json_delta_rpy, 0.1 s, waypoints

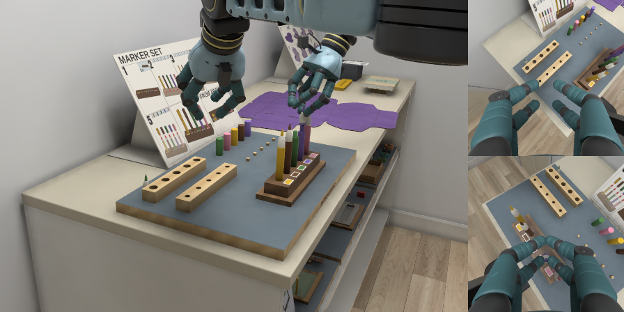R 451 -35 189, 31 45 -84, 82 -58 0, 0, tips 19 -7 130, 19 7 130, -19 10 131, -19 -10 131. L 521 250 249, 38 -39 -84, -71 -71 1, 20, tips 19 18 131, 19 -18 131, -19 -18 131, -19 18 131. Base. Camera 151 905 456, 41 -84 -37, -89 -45 3

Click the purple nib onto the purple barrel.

{"right": {"position": {"x": 0.0, "y": 0.4, "z": -7.5}, "rotation": {"roll": 0.0, "pitch": -0.1, "yaw": 0.0}, "thumb": {"thumb_x": 0.0, "thumb_y": 1.6, "thumb_z": -0.7}, "index": {"index_x": 0.0, "index_y": -3.0, "index_z": -1.4}, "middle": {"middle_x": 0.0, "middle_y": -6.0, "middle_z": -2.8}, "ring": {"ring_x": 0.0, "ring_y": 6.2, "ring_z": -2.8}}, "left": {"position": {"x": -0.8, "y": 0.0, "z": 0.1}, "rotation": {"roll": 0.1, "pitch": -0.2, "yaw": 0.4}, "thumb": {"thumb_x": 0.0, "thumb_y": -0.5, "thumb_z": 0.1}, "index": {"index_x": 0.0, "index_y": 0.3, "index_z": 0.1}, "middle": {"middle_x": 0.0, "middle_y": 0.1, "middle_z": 0.1}, "ring": {"ring_x": 0.0, "ring_y": -0.1, "ring_z": 0.1}}, "base": {"forward": 0.4, "left": -0.7, "turn_left": 0.0}}
